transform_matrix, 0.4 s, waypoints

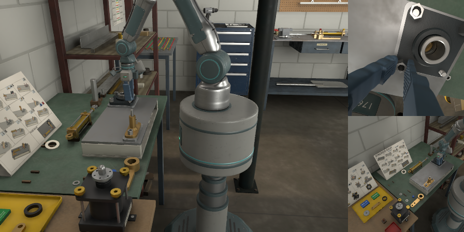R 428 -117 934, -1 -2 -100, 0 -100 2, 18. Base. Camera 69 1198 1441, 10 -91 -41, -99 -11 0
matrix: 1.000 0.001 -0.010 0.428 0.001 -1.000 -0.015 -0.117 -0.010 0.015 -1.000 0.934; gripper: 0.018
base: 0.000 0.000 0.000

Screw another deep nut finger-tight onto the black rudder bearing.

matrix: 1.000 0.006 -0.013 0.428 0.005 -1.000 -0.013 -0.117 -0.013 0.013 -1.000 0.934; gripper: 0.028
base: 0.000 0.001 0.000
